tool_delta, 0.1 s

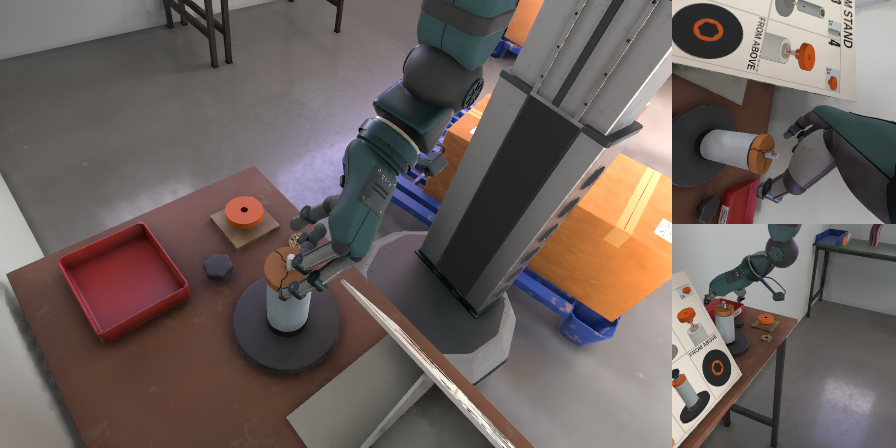R 1 369 267, -66 75 2, -5 -2 -100, 53, tips 15 0 124, 15 93 125, 6 43 74. Camera 1329, 9 76 65, 99 -12 0

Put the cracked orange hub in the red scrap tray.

R511500514500500500491t500506500i500495500m500500500
